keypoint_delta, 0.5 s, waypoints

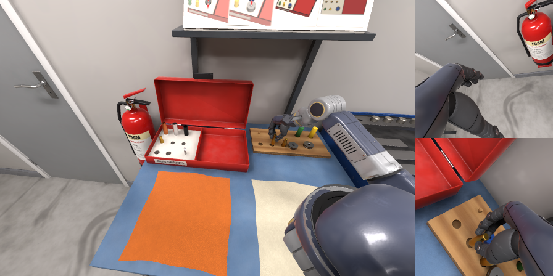R 292 438 488, 0 100 0, -32 0 95, 8, tips 15 36 124, 24 59 125, 6 59 125, -10 42 56, -22 42 51. L -480 175 208, 0 100 0, 41 0 -91, 96, tips 15 12 123, 21 -106 124, 4 -106 125, -13 -107 122, -28 -104 102. Base. Head -24 42. Camera 1353, 0 67 74, 100 0 0

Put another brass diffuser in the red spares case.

R496445495497500507502500493t501512496i498492497m500494498r499501499l500499501 L500500500 B500500500
